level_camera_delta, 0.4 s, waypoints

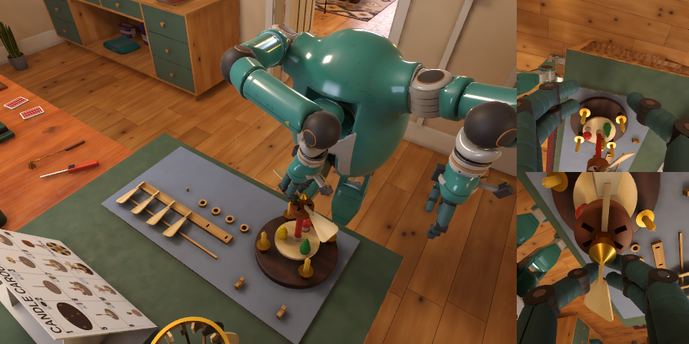R 96 615 570, -11 97 23, -83 4 -55, 3, tips 0 -11 146, 12 8 146, -12 10 147. L 358 544 427, 0 100 0, -43 0 -90, 50, tips 0 34 145, 12 -33 147, -12 -33 147. Base. Camera 850, 0 69 72, 100 0 0

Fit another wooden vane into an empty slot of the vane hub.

R500503499502500502497t500511496i500493498m500491496 L500500500500500500501t500500500i500499500m500499500 B500500500
